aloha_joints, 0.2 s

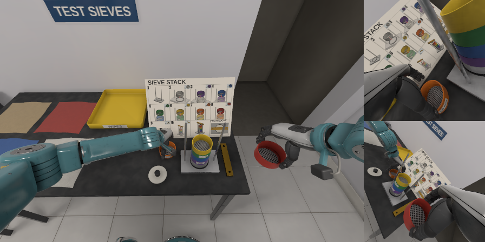R joints 7 57 -3 144 53 -84 26, 354 -261 1050, 0 0 -100, 93 37 0, 73, tips 15 5 124, 21 92 126, 4 92 126. L joints 57 23 -87 82 23 -53 64, 515 68 834, 0 0 -100, -97 26 0, 96, tips 16 12 123, 21 -104 125, 4 -106 125. Torso joints 393. Base. Head 0 48. Camera 120 0 1448, 67 0 -74, 0 -100 0
[0.989, 0.403, -1.519, 1.429, 0.402, -0.919, 1.109, 1.00, 0.016, 0.012, 0.123, 0.021, -0.104, 0.125, 0.004, -0.106, 0.125, 0.123, 0.993, -0.045, 2.510, 0.924, -1.462, 0.451, 0.76, 0.015, 0.005, 0.124, 0.021, 0.092, 0.126, 0.004, 0.092, 0.126, 0.393, 0.000, 0.000, 0.000, 0.001, 0.839]

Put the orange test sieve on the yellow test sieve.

[0.984, 0.386, -1.551, 1.380, 0.383, -0.876, 1.137, 1.00, 0.015, 0.011, 0.123, 0.021, -0.106, 0.125, 0.004, -0.107, 0.125, 0.125, 0.994, -0.044, 2.511, 0.926, -1.464, 0.452, 0.60, 0.017, 0.028, 0.122, 0.020, 0.077, 0.127, 0.005, 0.083, 0.125, 0.393, 0.000, 0.000, 0.000, 0.000, 0.839]
